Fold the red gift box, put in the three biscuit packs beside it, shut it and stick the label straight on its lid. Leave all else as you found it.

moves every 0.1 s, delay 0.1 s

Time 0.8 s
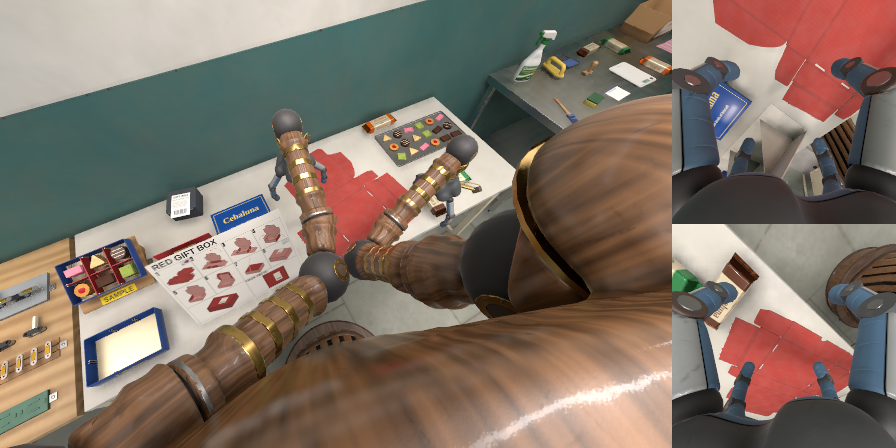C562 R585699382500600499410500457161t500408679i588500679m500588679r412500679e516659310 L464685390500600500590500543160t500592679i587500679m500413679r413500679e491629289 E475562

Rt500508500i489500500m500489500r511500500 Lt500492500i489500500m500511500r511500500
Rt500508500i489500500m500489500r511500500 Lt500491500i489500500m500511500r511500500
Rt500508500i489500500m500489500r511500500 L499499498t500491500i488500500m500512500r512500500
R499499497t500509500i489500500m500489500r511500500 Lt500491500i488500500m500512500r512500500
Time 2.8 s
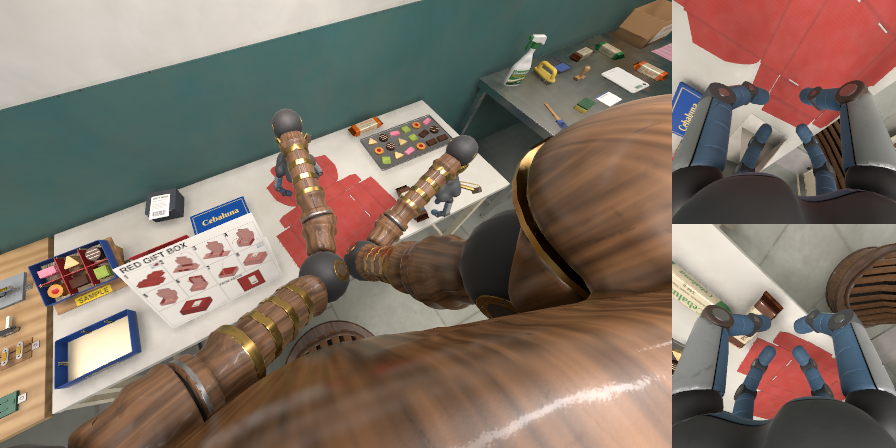C562 R586699382500600500410500457056t500460677i536500676m500536676r464500676e514659310 L464684390500600500590500543067t500544678i543500678m500457678r457500678e489629289 E475562

B488448505
Ri502500500 B487446505
B487445506
B487445506
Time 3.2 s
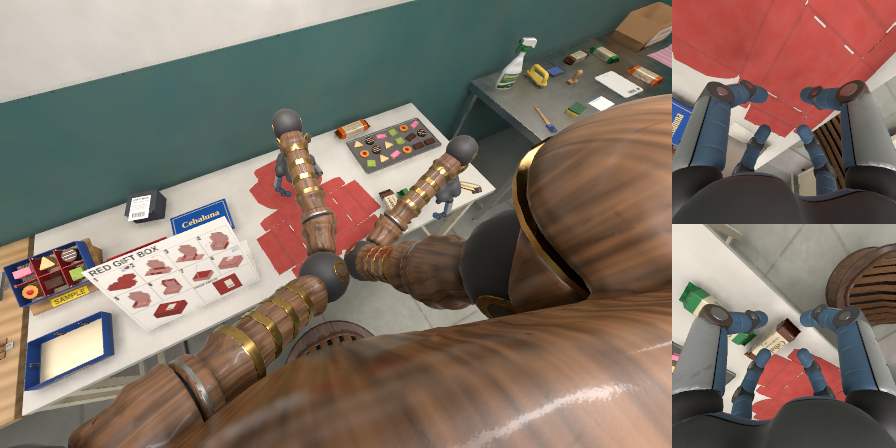C562 R585699382500600500410500457069t500455679i544500679m500544678r456500678e513659309 L464684389500600500590500543069t500545679i545500679m500455679r455500679e488629289 E475562

B487445505
B487446505
B488447506
B489449505
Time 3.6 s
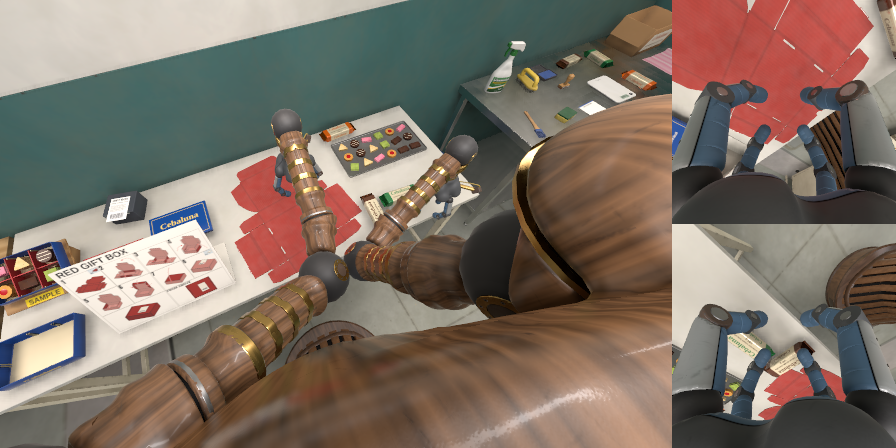C562 R585699382500600500410500457069t500455679i545500679m500544679r456500678e513659309 L464684389500600500590500543069t500545679i545500679m500455679r455500679e488629289 E475562

B489452505
B490456504
B490460504
B491464504
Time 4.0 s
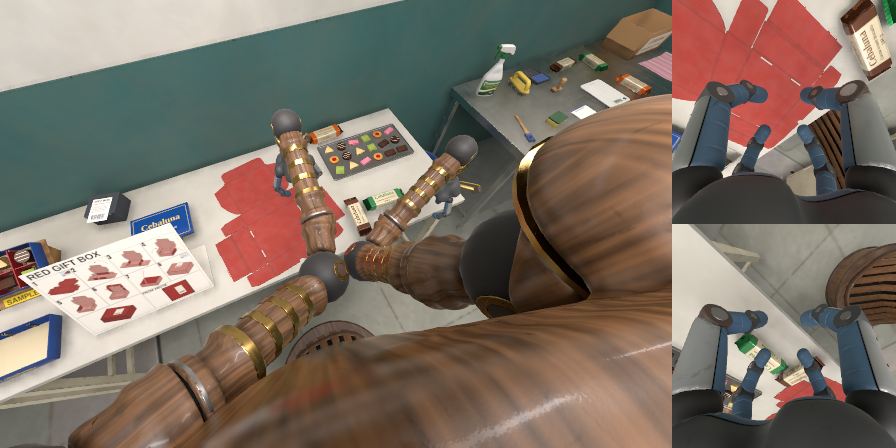C562 R585699382500600500410500457069t500455679i545500679m500544679r456500678e513659309 L463684389500600500590500543069t500545679i545500679m500455679r455500679e488629289 E475562

B493469503
B494474502
B495480502
B497486502
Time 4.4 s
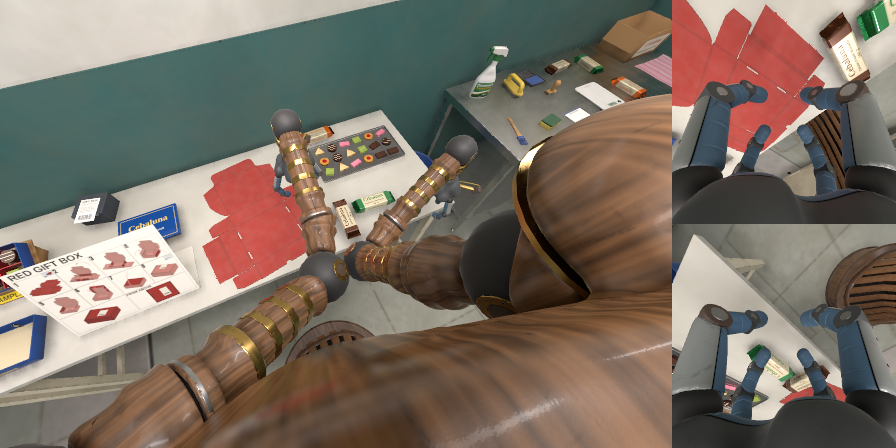C562 R584699382500600500410500457069t500455679i545500679m500544679r456500678e514659309 L463685389500600500590500543069t500545679i545500679m500455679r455500679e489629289 E475562

B498492501
hold
hold
hold
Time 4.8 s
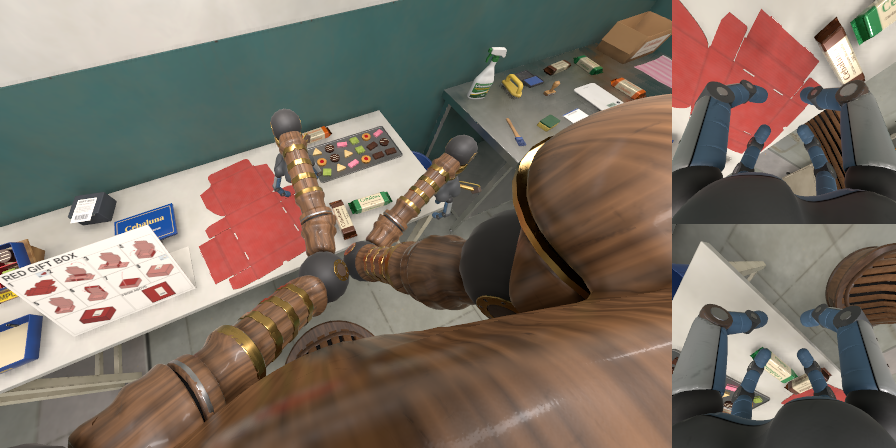C562 R584699382500600500410500457069t500455679i545500679m500544679r456500678e515659310 L463684389500600500590500543069t500545679i545500679m500455679r455500679e490629289 E475562

hold
hold
hold
hold
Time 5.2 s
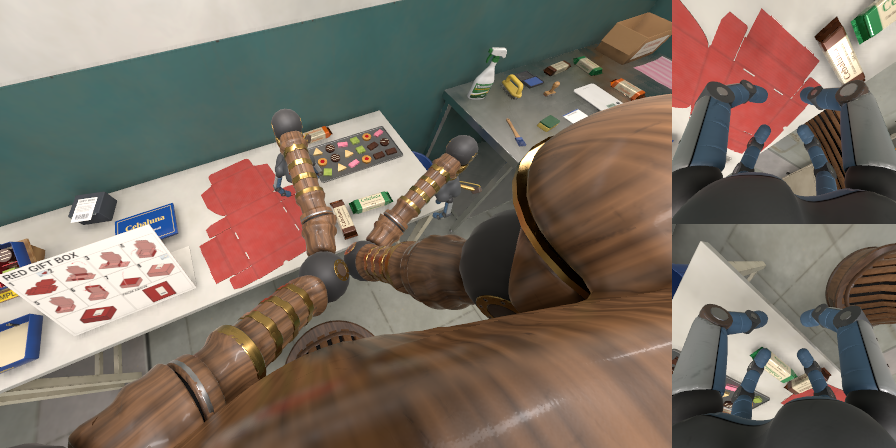C562 R585699382500600500410500457069t500455679i545500679m500544679r456500678e516659310 L464684389500600500590500543069t500545679i545500679m500455679r455500679e491629289 E475562

hold
hold
hold
L499499499
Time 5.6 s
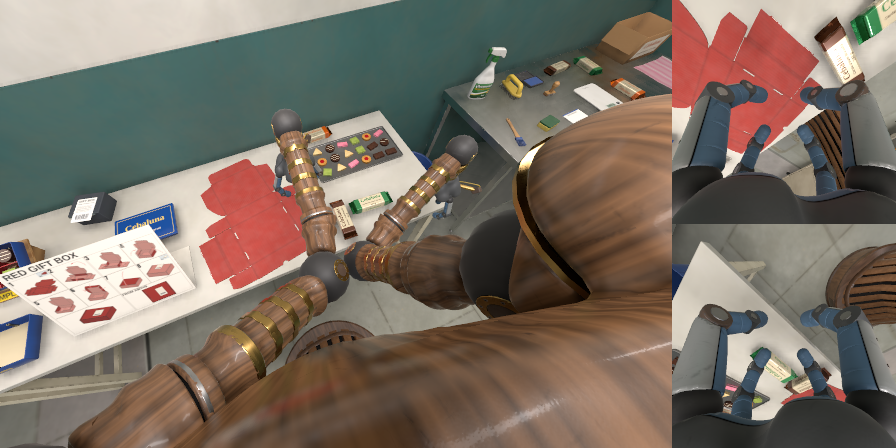C562 R585699382500600500410500457069t500455679i545500679m500544679r456500678e516659310 L464684389500600500590500543069t500545679i545500679m500455679r455500679e491629289 E475562

L497498500501501500500
L495497501501502501500
L492496501501502501500
L490495502501502501500e491502504
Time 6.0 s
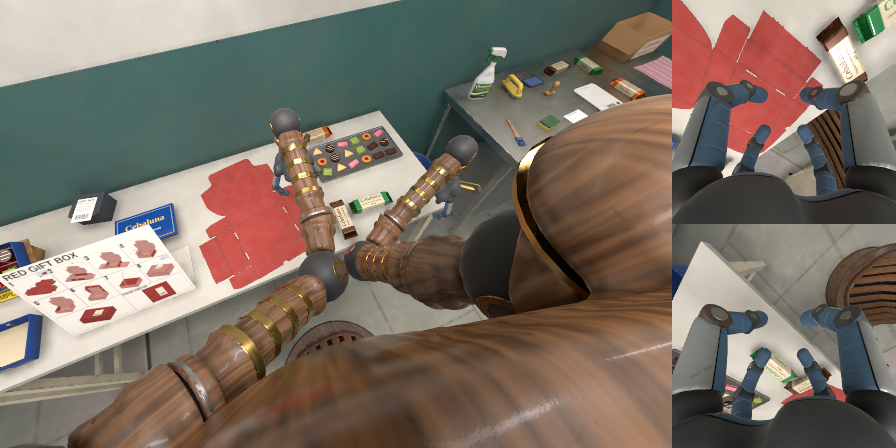C562 R585699382500600500410500457069t500455679i545500679m500544679r456500678e516659310 L462684390499600501591501541069t500545679i545500679m500455679r455500679e490629290 E475562

L487494503502503502500e489504504
L484494503502504502500e489504504
L484493504503505502500e488504504
L482493504503506503500e486505504
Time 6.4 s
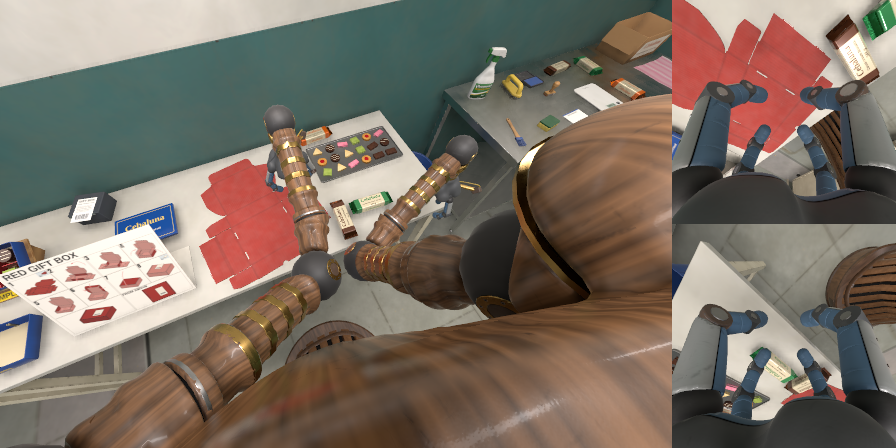C562 R585699382500600500410500457069t500455679i545500679m500544679r456500678e516659310 L456681392496600503593502536069t500545679i545500679m500455679r455500679e487630290 E475562

L480492504503507503500e485505505
L479491504503507503500e484505505
L478491504502508504500e482506505
L477492504502509505500e481507504
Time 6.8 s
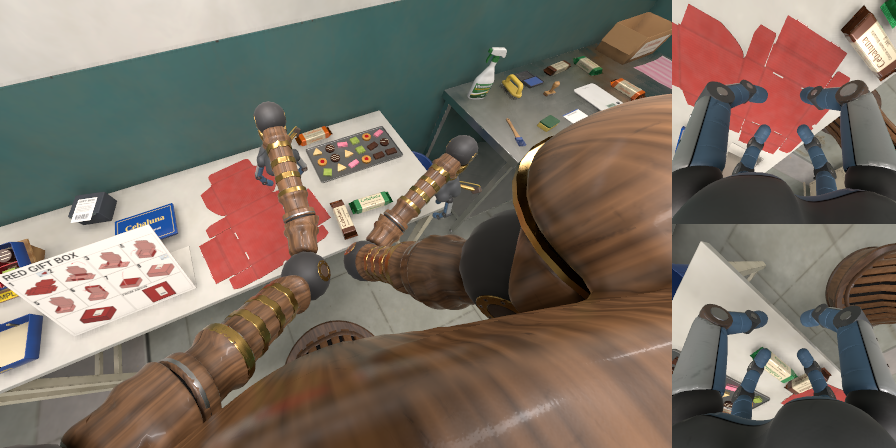C562 R585699382500600500410500457069t500455679i545500679m500544679r456500678e516659310 L448678395492599508596506526069t500545679i545500679m500455679r455500679e481634291 E475562

L478492503503510505500e480508502
L478492502502510505500e479508501
L478492501502511505500e478508501
L478493501502512505500e478509500
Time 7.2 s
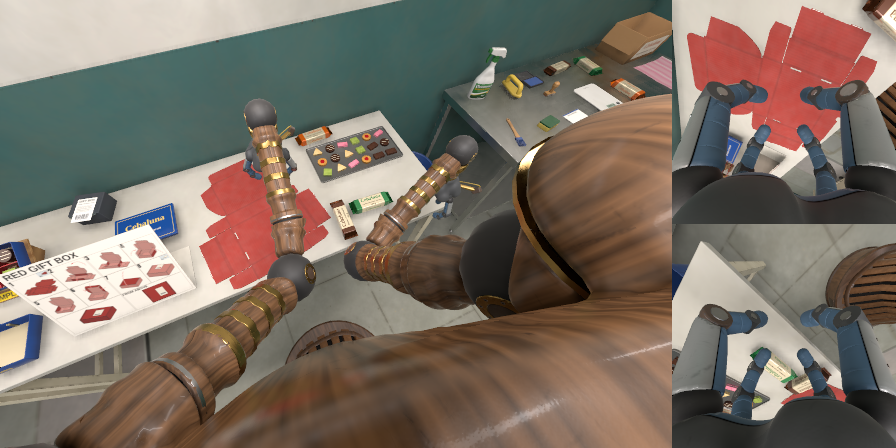C562 R585699382500600500410500457069t500455679i545500679m500544679r456500678e516659310 L438675397486598512599513511069t500545679i545500679m500455679r455500679e472638291 E475562

L480494501501514505500e478509499
L483496500501515505500e477509498
L487496502501515505500e477509497
L491498503501516505500e478508498
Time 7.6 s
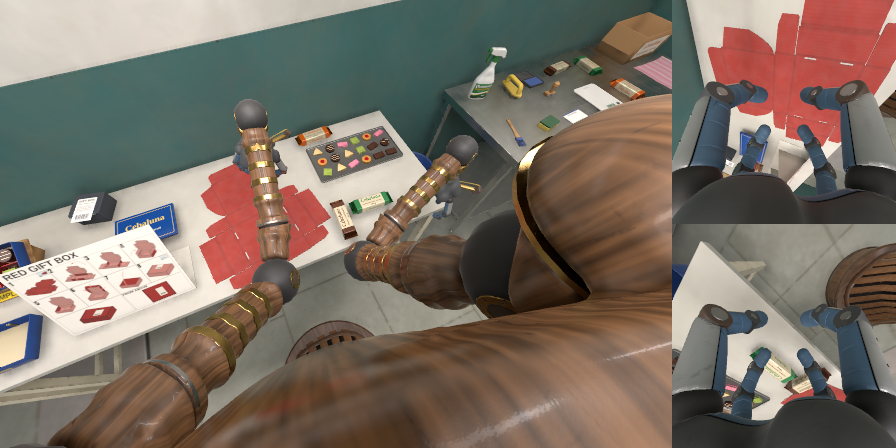C562 R585699382500600500410500457069t500455679i545500679m500544679r456500678e516659310 L430673398481597518597521490069t500545679i545500679m500455679r455500679e463642290 E475562

L496498506502518504500e479507498
L502499509502520503500e479505498
L508499512503520502500e480503500
L513501514504521502500e481503500
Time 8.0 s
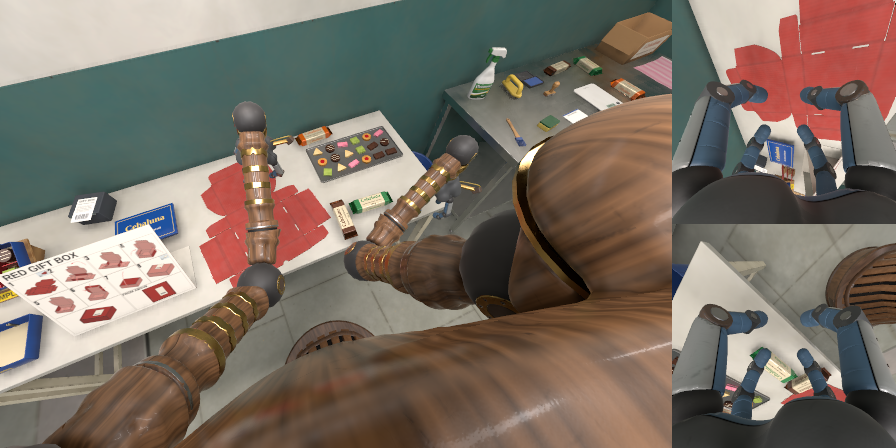C562 R585699382500600500410500457069t500455679i545500679m500544679r456500678e516659310 L429672402481595525589528463069t500545679i545500679m500455679r455500679e453646289 E475562

L518501516504522501500e481502501
L522501517504523500500e481500503
L524503516504523499500e481499503
L526505514505523498500e480500501
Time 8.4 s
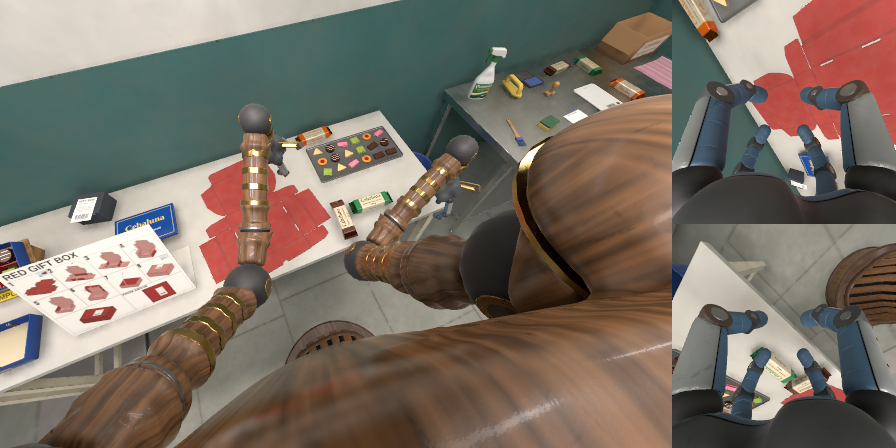C562 R585699382500600500410500457069t500455679i545500679m500544679r456500678e516659310 L438673411489593535571532437069t500545679i545500679m500455679r455500679e445647289 E475562

L527507511505523498500e480500501
L528509508504523498500e480500501
L528509506504523498500e480499501
L527506504505524499500e480498501
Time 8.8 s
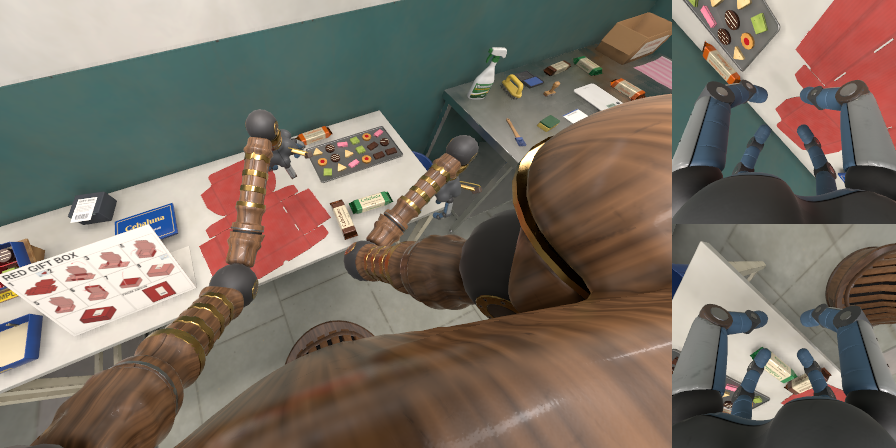C562 R585699382500600500410500457069t500455679i545500679m500544679r456500678e516659310 L451677416504591541546535419069t500545679i545500679m500455679r455500679e437647289 E475562

L527501503506524499500e480497501
L527496502507524499500e479496503
L525490502508525501500e478494505
L521482503510526503500e476491507
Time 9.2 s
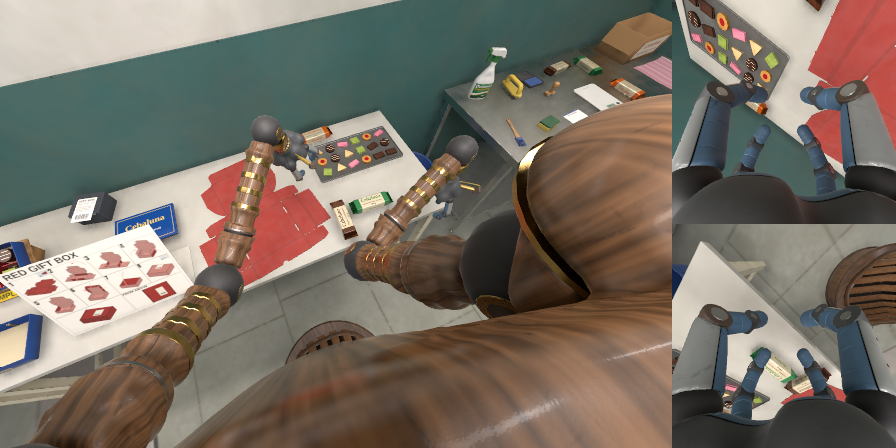C562 R585699382500600500410500457069t500455679i545500679m500544679r456500678e517659310 L464678418519587545514543411069t500545679i545500679m500455679r455500679e428647288 E475562

L515475504511527504500e474488509
L506470503511526505500e471485510
L497468502511524507500e468483510
L489468500511522509500e467482509
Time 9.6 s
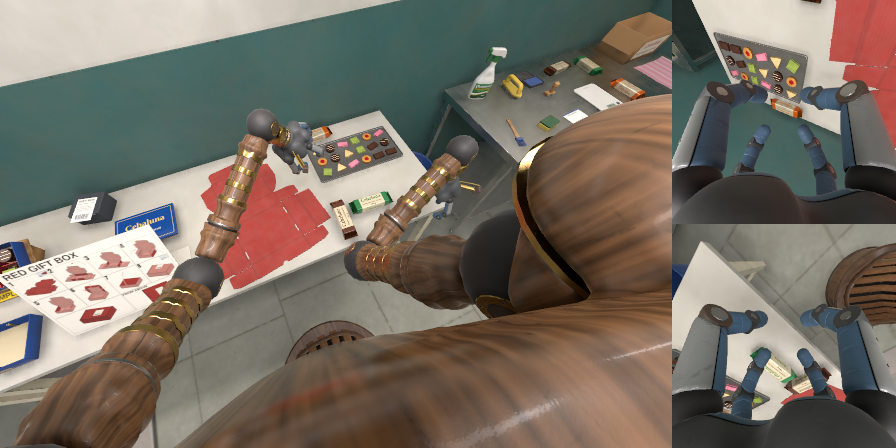C562 R585699382500600500410500457069t500455679i545500679m500544679r456500678e516659310 L470667420530582549476556421069t500545679i545500679m500455679r455500679e417643291 E475562

L482470498509520510500e466481508
L478473496508518510500e465480506
L474476495507517510500e465479504
L472479492505516511500e466479503
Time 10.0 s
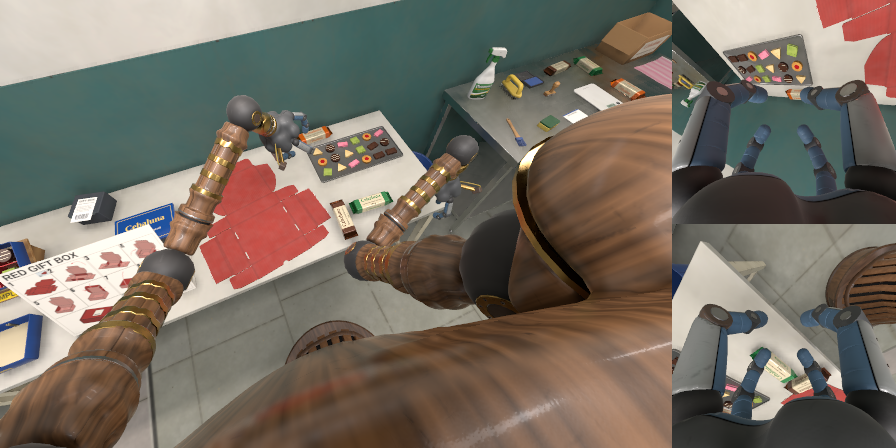C562 R586699382500600500410500457069t500455679i545500679m500544679r456500678e517659310 L462656419532580551445559441069t500545679i545500679m500455679r455500679e402635293 E475562

L470483490504515511500e466479501
L469487488504515511500e466479498
L468490486503514512500e467479496
L469493484501513512500e469479495
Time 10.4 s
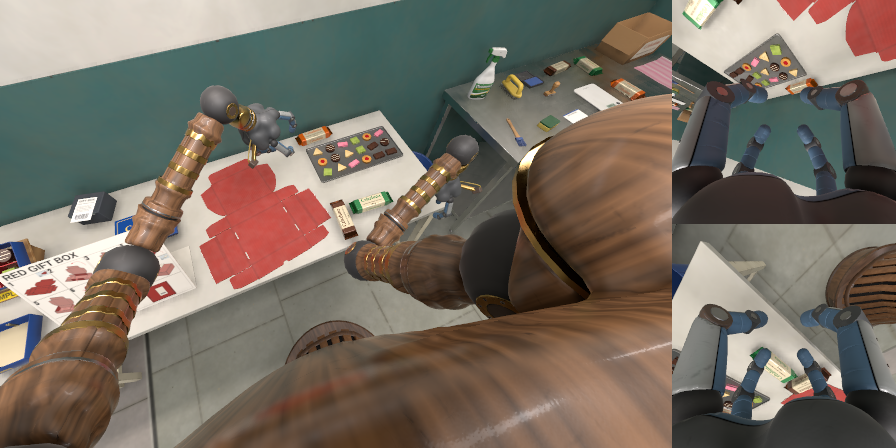C562 R586699382500600500410500457069t500455679i545500679m500544679r456500678e517659310 L449650415529582550424551460069t500545679i545500679m500455679r455500679e387627292 E475562

L469495483500513511500e471479494
L469497482500513510500e471480492
L469498481500512510500e472481491
L470499479499511510500e474480491
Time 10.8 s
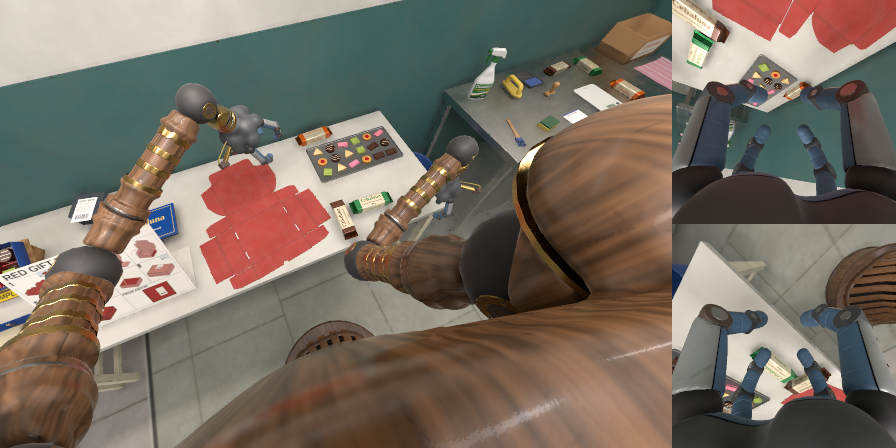C562 R586699382500600500410500457069t500455679i545500679m500544679r456500678e517659310 L436648407524586546410537477069t500545679i545500679m500455679r455500679e373619288 E475562

L470499478498511510500e476480491
L471499478497511509500e477480490
L471498478497510509500e478480490
L472496478497509509500e480480490
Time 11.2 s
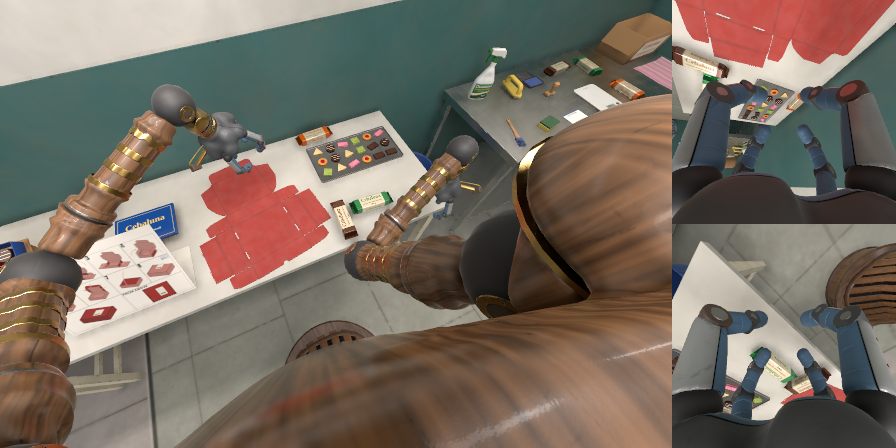C562 R586699382500600500410500457069t500455679i545500679m500544679r456500678e517659310 L422649398518590540403523492069t500545679i545500679m500455679r455500679e362611282 E475562

L473496479497508509500e482481491
L475495480497508508500e484481492
L478495481497507507500e486483492
L481495482497506507500e488485493
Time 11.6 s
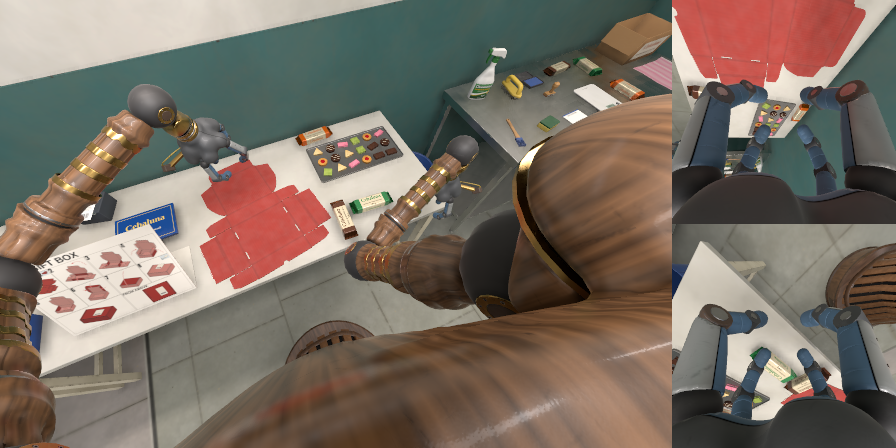C562 R586699382500600500410500457069t500455679i545500679m500544679r456500678e517659310 L411647389511593535401510504069t500545679i545500679m500455679r455500679e353603276 E475562

L482495483497505506500e490486495
L485496485497505505500e491487495
L486496487498504505500e493488496
L489496489498503504500e495492497
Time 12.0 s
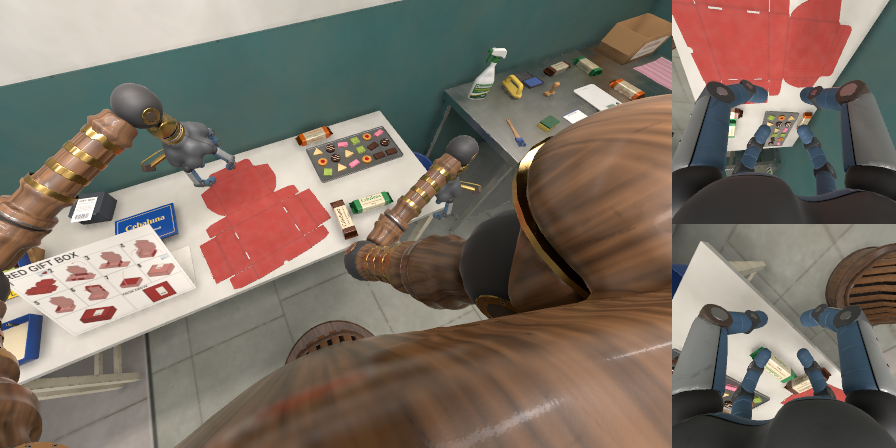C562 R586699382500600500410500457069t500455679i545500679m500544679r456500678e517659310 L403646382505595531401501512069t500545679i545500679m500455679r455500679e348597272 E475562

L491497491498503503500e496492499
L494498492498502502500
L496498494499501502500
L498498496
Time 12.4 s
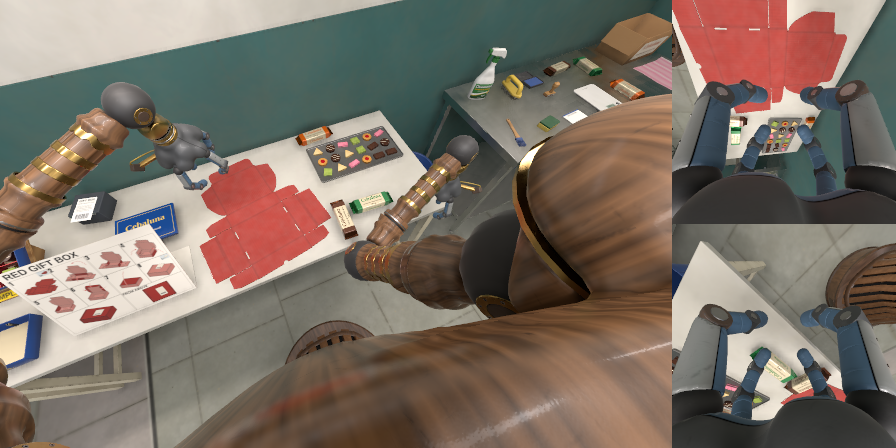C562 R586699382500600500410500457069t500455679i545500679m500544679r456500678e517659310 L399645379502596528401497515069t500545679i545500679m500455679r455500679e345594270 E475562

L499498498
hold
hold
hold
hold
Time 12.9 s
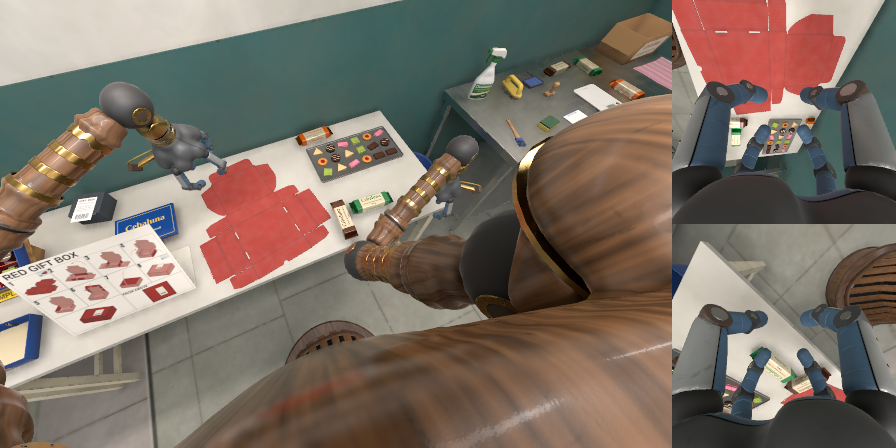C562 R586699382500600500410500457069t500455679i545500679m500544679r456500678e517659310 L398644378501596528401497516069t500545679i545500679m500455679r455500679e345593270 E475562

hold
L502499499
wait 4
R501499499
R501498500
R502497502501500499500
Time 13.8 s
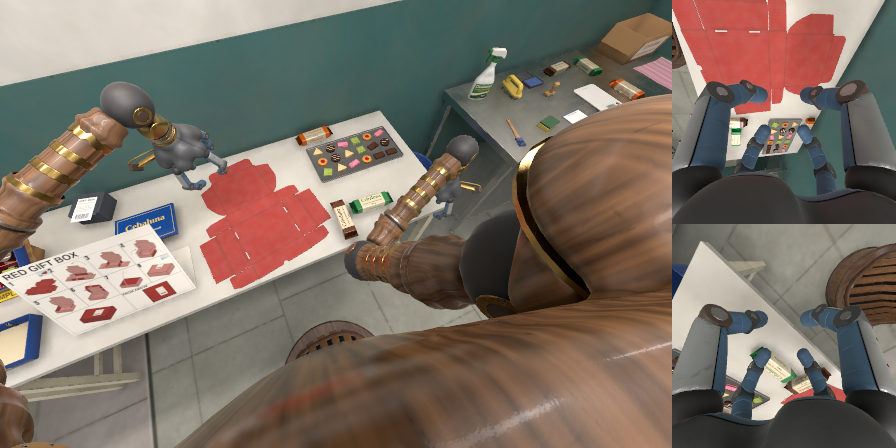C562 R586699382500600500410500457069t500455679i545500679m500544679r456500678e517659310 L399644378501596528401497516069t500545679i545500679m500455679r455500679e345593270 E475562

R503495503502500498500
R503494504502499498500e503501500
R504493505502499498500e505501501
R505491506502499498500e505500501
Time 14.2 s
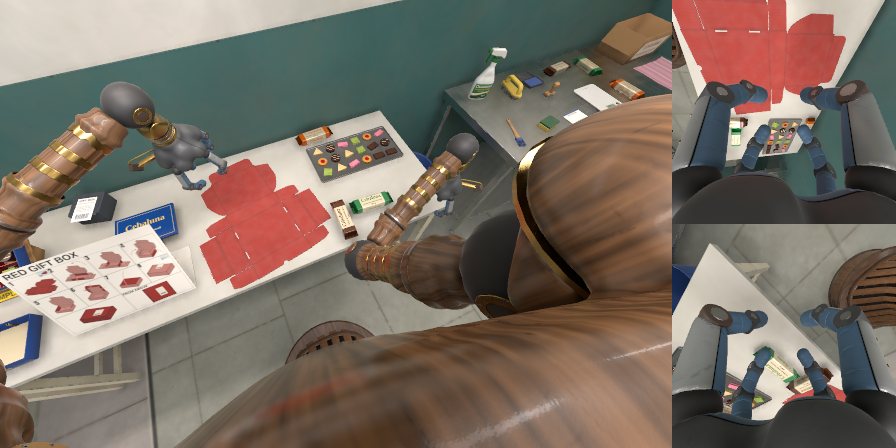C562 R587697384502600502410503457069t500455679i545500679m500544679r456500678e518659311 L399644378501596528401497516069t500545679i545500679m500455679r455500679e345593270 E475562

R505490507503499497500e504500501
R505489508503499497500e504501501
R505488509504499496500e505502501
R504487510504498496500e506502500
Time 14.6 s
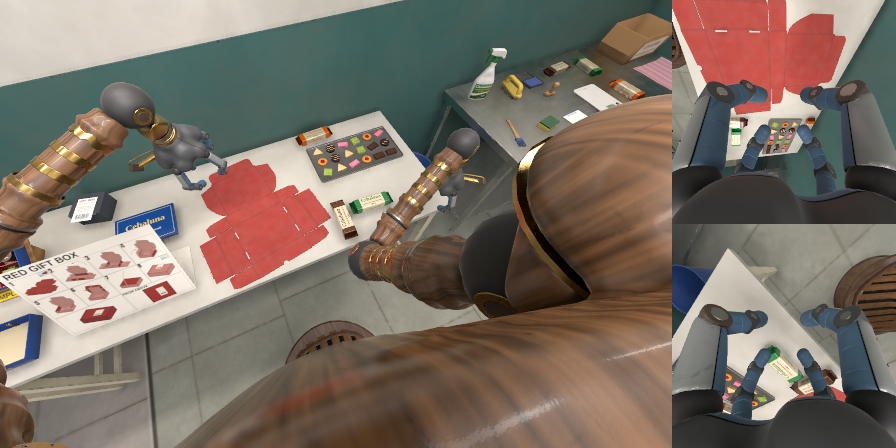C562 R589693387506600505411508456069t500455679i545500679m500544679r456500678e520660311 L399644378501596528401497516069t500545679i545500679m500455679r455500679e345593270 E475562

R504486511504498496500e507502500
R505484511505498495500e507501500
R504483511505498495500e507502499
R503483512505498495500e508502500
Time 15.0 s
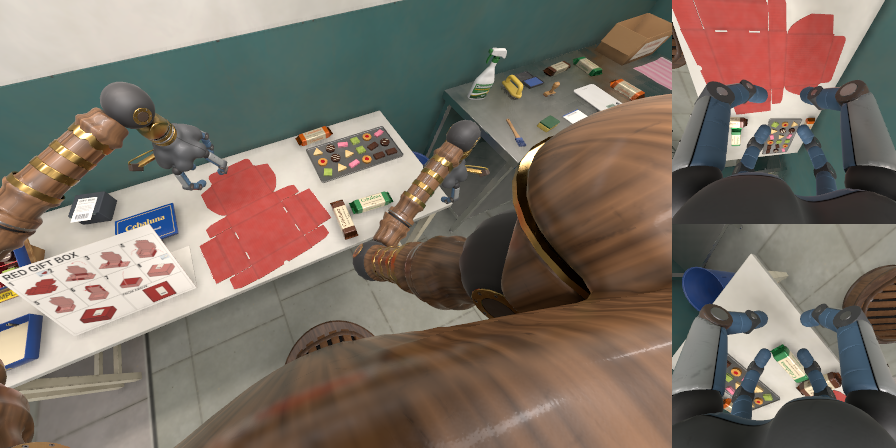C562 R591687393513599512413517454069t500455679i545500679m500544679r456500678e524661310 L399644378501596528401497516069t500545679i545500679m500455679r455500679e345593270 E475562

R502483512505497495500e508502499
R501482512506497495500e509502498
R499481513506497495500e509503498
R498481513506496495500e509503498
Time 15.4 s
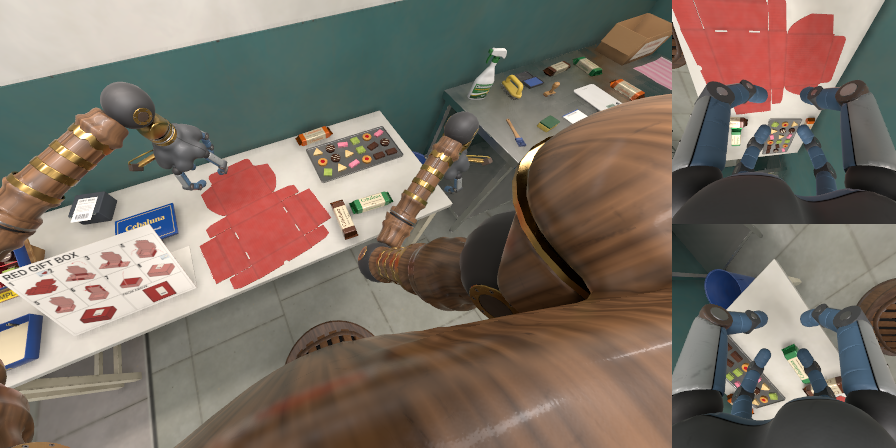C562 R592679399520596519416527452069t500455679i545500679m500544679r456500678e528662310 L399644378501596528401497516069t500545679i545500679m500455679r455500679e345593270 E475562

R496481512506496495500e509503496
R494481512506496495500e510503495
R493482511506495495500e510503495
R491483511506495495500e509504494
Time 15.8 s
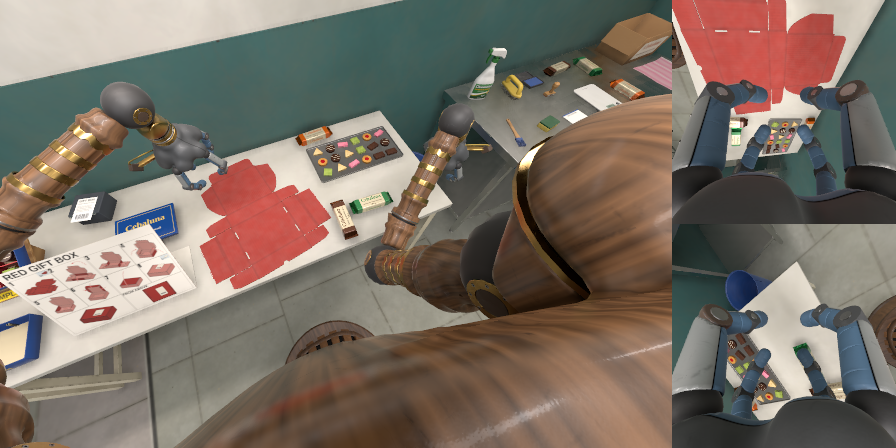C562 R590671405526592529422537450069t500455679i545500679m500544679r456500678e532663308 L399644378501596528401497516069t500545679i545500679m500455679r455500679e345593270 E475562

R488483511507495495500e509504494
R485483509506494495500e509504493
R482484508506493496500e509503492
R479486509506493497500e508503492
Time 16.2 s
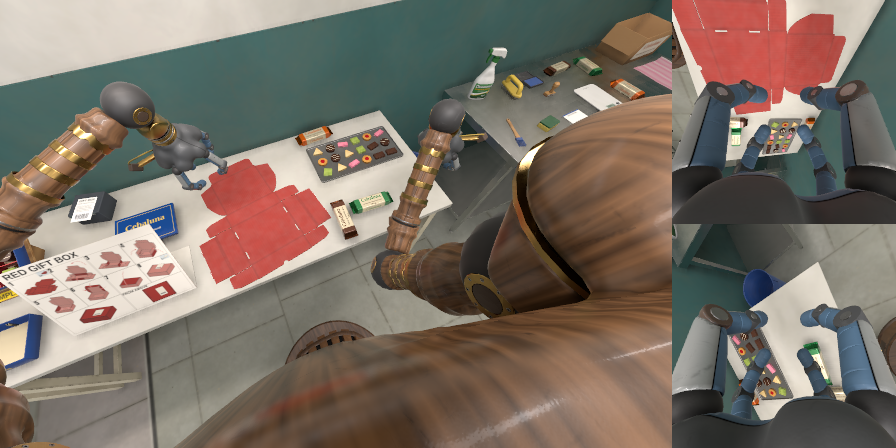C562 R585663411530587539429548448069t500455679i545500679m500544679r456500678e537665305 L399644378501596528401497516069t500545679i545500679m500455679r455500679e345593270 E475562

R475487509506493497500e507503492
R470488510506491497500e506503492
R463489511507490498500e504502493
R454488514507489499500e502502495
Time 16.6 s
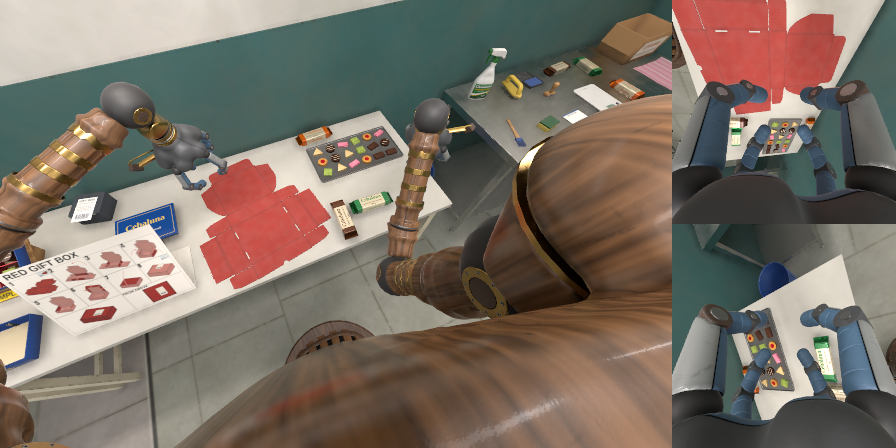C562 R574657416529582550439556444069t500455679i545500679m500544679r456500678e540666302 L399644378501596528401497516069t500545679i545500679m500455679r455500679e345593270 E475562

R445487516507486500500e500501498
R436487518508484500500e498500500
R428486518509483501500e496499502
R419485516509481502500e494498505
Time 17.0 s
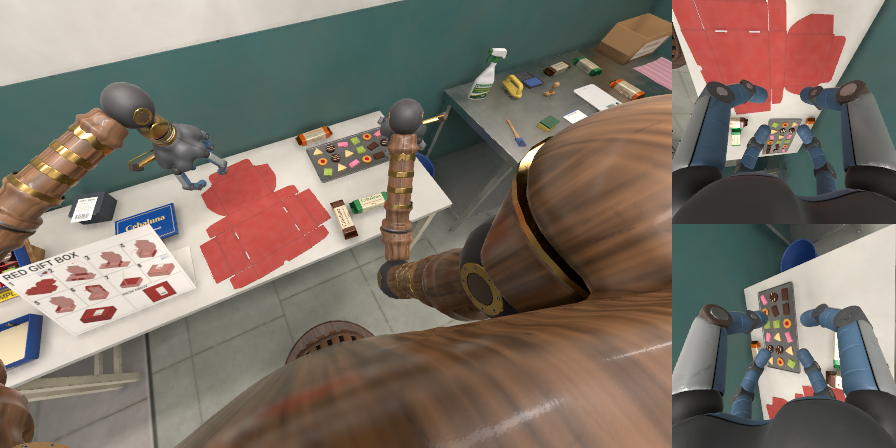C562 R549652424519575563451563440069t500455679i545500679m500544679r456500679e540667300 L399644378501596528401497516069t500545679i545500679m500455679r455500679e345593270 E475562

R413484513509480503500e493497507
R409483508508480504500e493497509
R408482502508480504500e493496510
R409483497507481505500e494496511
